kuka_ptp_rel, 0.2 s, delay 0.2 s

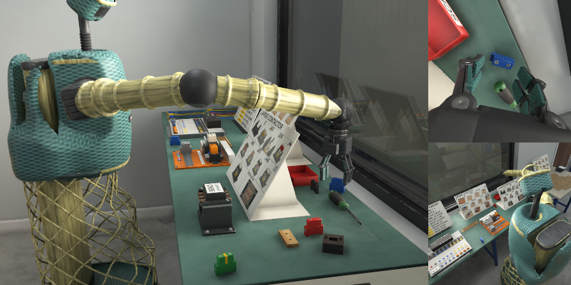R joints 102 37 60 60 111 76 -32, 953 -403 62, 0 0 -100, 76 -65 -1, 68. Torso joints 622. Base. Camera 498 -1692 565, 3 96 -27, 100 -4 -3

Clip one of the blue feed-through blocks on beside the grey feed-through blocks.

PTP_REL {A1 -0.14, A2 0.04, A3 -0.02, A4 -0.02, A5 -0.02, A6 -0.14, A7 -0.07}
GRIP(25.8)
